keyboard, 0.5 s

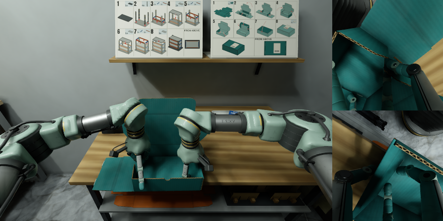R 100 491 359, 12 99 4, -99 12 -1, 42, tips 0 -33 146, 25 14 144, -22 14 144. L -103 472 379, 0 100 1, -95 0 30, 72, tips 0 6 145, 101 -58 123, -8 -6 147. Base. Head 0 31. Camera 520, 0 52 86, 100 0 0

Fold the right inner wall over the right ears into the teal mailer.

R> d11 r2 w2 x42 thumb 0 18 -7 index -15 -8 -7 middle 14 -8 -7 L> x15
